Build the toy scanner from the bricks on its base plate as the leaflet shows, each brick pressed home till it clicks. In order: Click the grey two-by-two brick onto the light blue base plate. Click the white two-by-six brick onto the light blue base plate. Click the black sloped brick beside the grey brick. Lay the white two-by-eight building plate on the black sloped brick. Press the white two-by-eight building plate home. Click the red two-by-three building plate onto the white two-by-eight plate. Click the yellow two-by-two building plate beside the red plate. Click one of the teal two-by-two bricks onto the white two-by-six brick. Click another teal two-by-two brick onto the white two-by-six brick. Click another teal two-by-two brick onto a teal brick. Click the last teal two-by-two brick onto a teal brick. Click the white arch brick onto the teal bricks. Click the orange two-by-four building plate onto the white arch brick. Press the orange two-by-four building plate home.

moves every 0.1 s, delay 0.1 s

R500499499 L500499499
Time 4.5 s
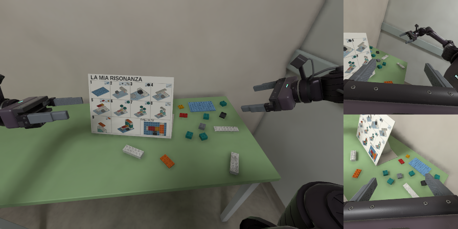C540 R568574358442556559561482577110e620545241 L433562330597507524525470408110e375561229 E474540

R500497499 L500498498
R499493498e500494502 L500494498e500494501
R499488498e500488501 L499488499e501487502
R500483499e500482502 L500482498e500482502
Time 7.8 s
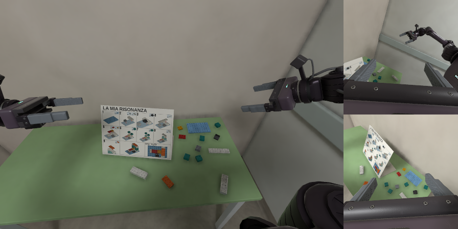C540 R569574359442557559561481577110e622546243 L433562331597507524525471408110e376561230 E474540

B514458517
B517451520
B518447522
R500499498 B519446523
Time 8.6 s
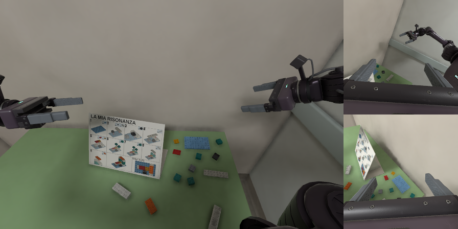C540 R568575358442557559561482577110e619545240 L433562330597507524525470408110e374561228 E474540

B507478510
B503489505
hold
hold
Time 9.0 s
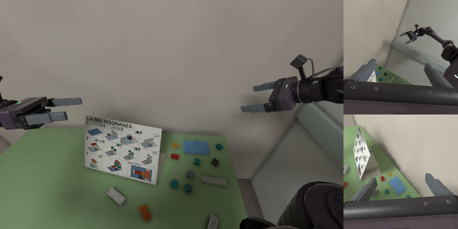C540 R568574358442557559561482577110e619545240 L433562329597507524525470408110e374561227 E474540

hold
hold
hold
hold
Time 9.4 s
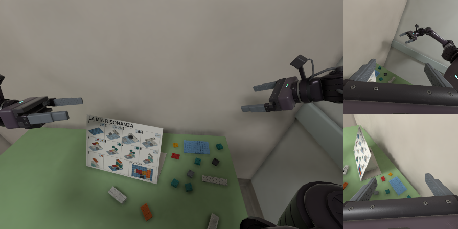C540 R568574359442557559561482577110e620545241 L433562330597507524525470408110e375561229 E474540

hold
hold
hold
hold
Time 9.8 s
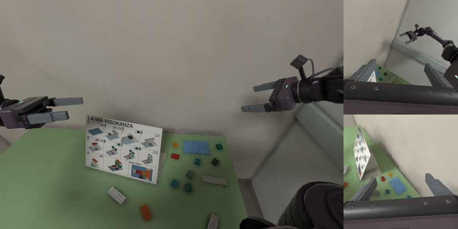C540 R568574358442556559561482577110e620545241 L433562330597507524525470408110e375561229 E474540

E510507
E528520
E542531
E540530
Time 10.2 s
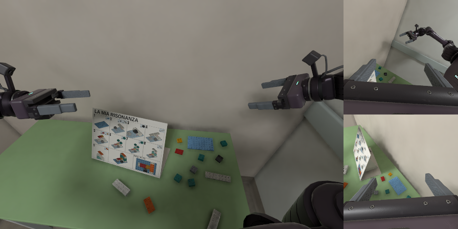C544 R580573352448557564568482571110e621544231 L443561336599507515517470406110e375560241 E479544

hold
hold
hold
hold
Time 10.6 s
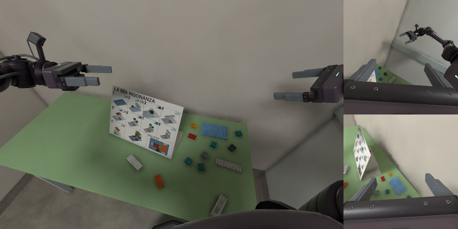C548 R590572345454557568574482565110e620543221 L452559342600507507508470405110e377558252 E484548

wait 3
R496507498499500499500
R492517497497500499493
R486531496495499498500
R481544495494499496486
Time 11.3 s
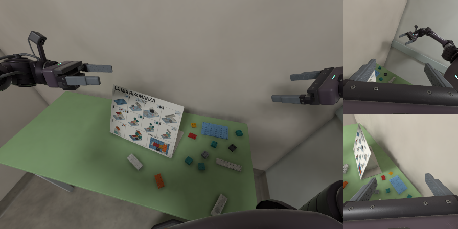C548 R588577345454559566573483566110e621542222 L452559342600507507508470405110e377558253 E484548

R478551495493499495500
R477554494491499496494e508500522
R476555493491499496500e508503528
R476555493492499495494e508502531
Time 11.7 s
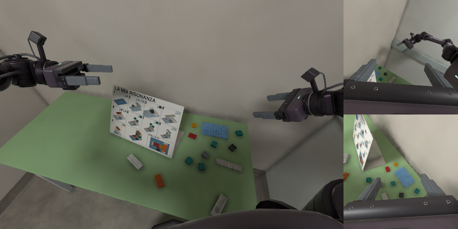C548 R578600343457570557571487569090e624541230 L452559342600507507508470405110e377558252 E484548

R477555494492499495500e508503536
R477555494491499495494e508506540
R477555493491499495500e505510545
R476554493492499496494e502514546
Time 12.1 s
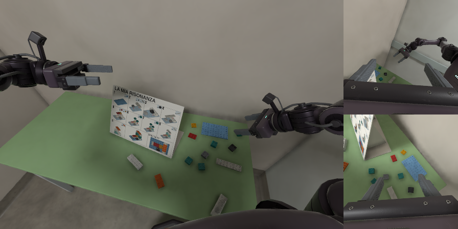C548 R568626341461580547569491572078e627544247 L452559342600507507508470405110e377558252 E484548

R477554494492499496500
R477554493492499495494
R477554493492499495500
R477554494492498496496
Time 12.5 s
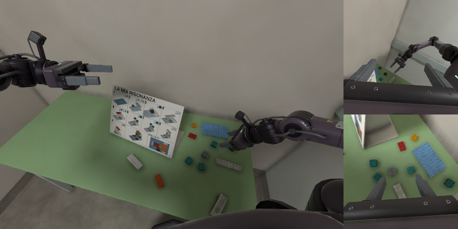C548 R558650339466587535567496574066e625552268 L452559342600507507508470405110e377558252 E484548

R478551496493499496500
R481546499494500497500
R487534501
R493520502499500499500
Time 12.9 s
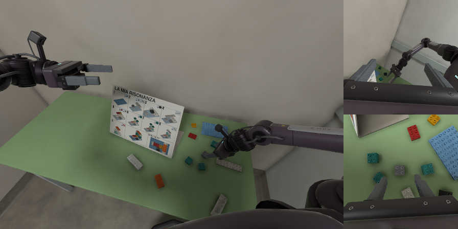C548 R549672338470592526566500575062e618564284 L453559341600507507508470405110e377558252 E484548

R497508501
hold
hold
R500499499
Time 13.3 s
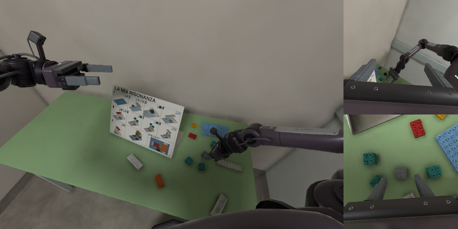C548 R548676339471592525566500575062e617565286 L453559341600507507508470405110e377558252 E484548

hold
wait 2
R500499498
hold
hold
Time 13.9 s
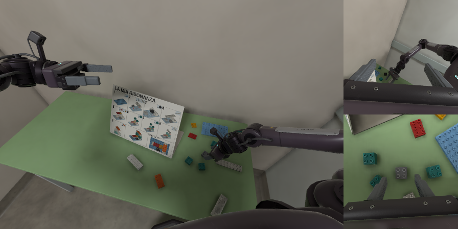C548 R548676338471592525566500575062e617565286 L453559341600507507508470405110e377558252 E484548

hold
R498503501501501500493
R496508502501503500484
R494515504500504500500
R494519506500503500500
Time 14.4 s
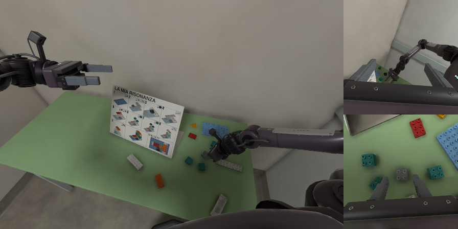C548 R546680340472592527569500573046e615568288 L453559342600507507508470405110e377558252 E484548

R495516505500502500500e489509513
R497510502
R498504501
R500501500501500500460
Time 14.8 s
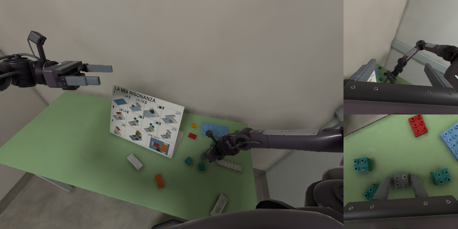C548 R545686341472592527570500571046e612571291 L453559341600507507508470405110e377558252 E484548

R500499499501500500460
R500500499500500500460
hold
R499499499500500500469
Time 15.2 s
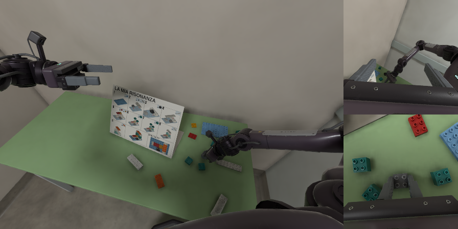C548 R545686342472592528570500571031e612571291 L453559341600507507508470405110e377558252 E484548

hold
R500498499
R500491499
R501483502500502500500
R503478514500509500500
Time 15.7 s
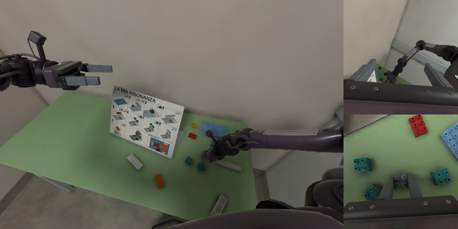C548 R545683342472592528570500571031e613569290 L453559341600507507508470405110e377558252 E484548

R506478527500518500500
R508486537500524500500
R509495540500527500500
R510498542500528500500
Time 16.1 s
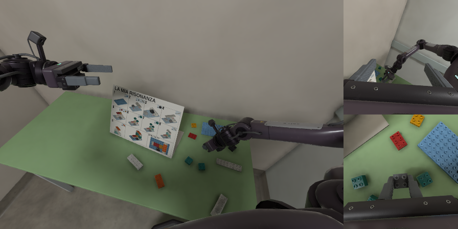C548 R548676355481592534588500548031e610570294 L452559342600507507508470405110e377558252 E484548

R510498542500528500500
R510498541500528499500
R510498540501528499500
R510500539501527500500
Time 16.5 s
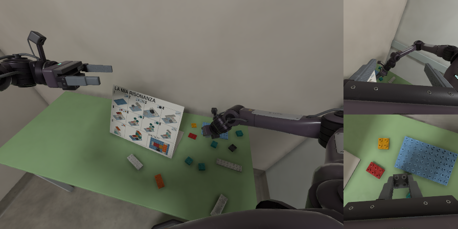C548 R552676374497592539600500507031e601574302 L453559341600507507508470405110e377558252 E484548

R509504534500524500500
R505510521500516499500
R502513508500507499500
R501509500
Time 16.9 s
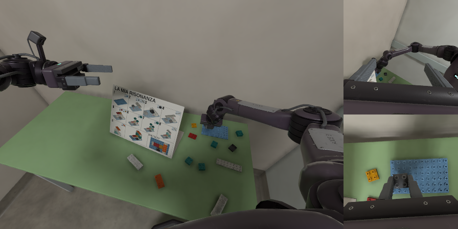C548 R555679386509592538597500477031e591579307 L453559341600507507508470405110e377558251 E484548

R501502498501500500500
hold
hold
R501502500500501500500
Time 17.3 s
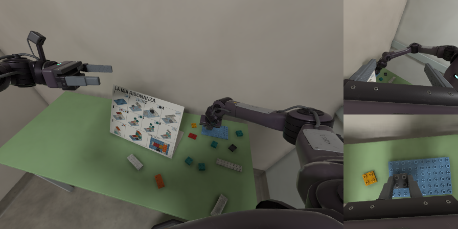C548 R555681386510592538597500476031e591580308 L453559341600507507508470405110e377558251 E484548

R501505501
R501504500500501500500
R500501499
R500500499e495499504
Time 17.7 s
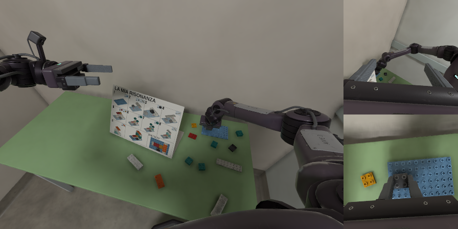C548 R556683387510592538597500475031e590581308 L453559341600507507508470405110e377558251 E484548

R500501499
R501503500
R501506499
R501507499499500500500
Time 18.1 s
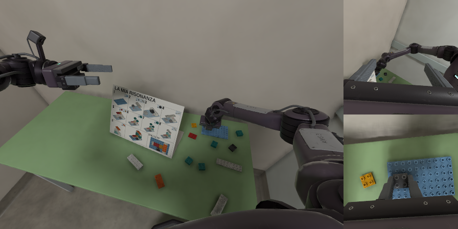C548 R556683387510592538597500474031e589580309 L453559341600507507508470405110e377558252 E484548

R501509499
hold
hold
R501504498
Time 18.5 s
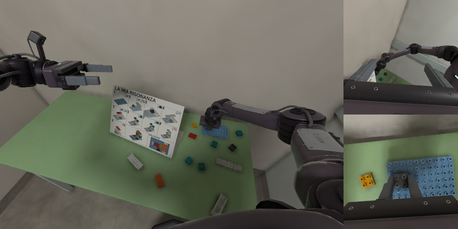C548 R556684388510592538597500474031e588581310 L453559342600507507508470405110e377558253 E484548

R501501498
hold
R500500498500500500500
hold
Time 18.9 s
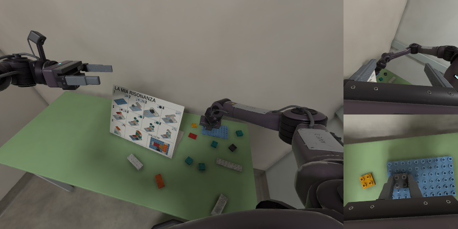C548 R556684387510592538597500474031e589580309 L453559341600507507508470405110e377558252 E484548

hold
R500500498500500500510
hold
hold
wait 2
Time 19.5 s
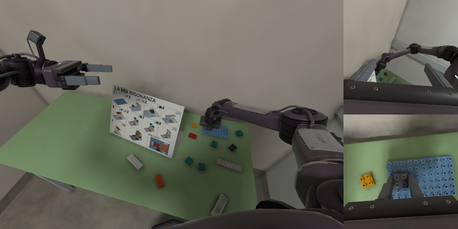C548 R556684387511592538597500474041e589581309 L453559341600507507508470405110e377558251 E484548

R500499499
R500497499
R500490499
R499479497
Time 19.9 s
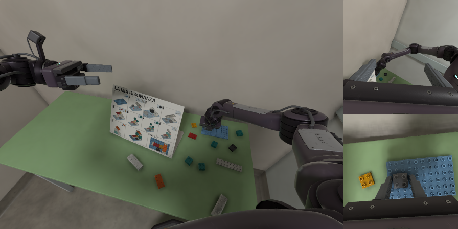C548 R556683387510592538597500474041e589580308 L453559341600507507508470405110e377558251 E484548

R495467488500497500500
R490460476500493500507
R482468460500490500500
R476481447500487500512
